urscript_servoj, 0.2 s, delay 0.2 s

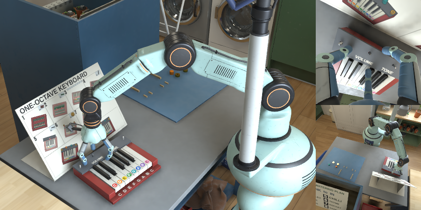R joints -50 56 68 -4 53 139, 406 489 62, 0 1 -100, 5 -100 -1, 78, tips 0 -51 147, 39 23 146, -39 22 146. Torso joints 320. Base. Camera -574 1156 1140, 57 -58 -59, -71 -71 1
servoj([-0.8697, 0.9803, 1.1896, -0.0651, 0.9222, 2.4310])
rq_move(114)
set_thumb([0.000, -0.051, 0.147])
set_index([0.039, 0.023, 0.146])
set_middle([-0.039, 0.022, 0.146])
set_torso([0.320])
set_base([0.000, 0.000, 0.0000])

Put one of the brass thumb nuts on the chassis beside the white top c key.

servoj([-0.8538, 0.9143, 1.2316, -0.0655, 0.9477, 2.3788])
rq_move(141)
set_thumb([0.000, -0.041, 0.146])
set_index([0.029, 0.017, 0.146])
set_middle([-0.029, 0.016, 0.146])
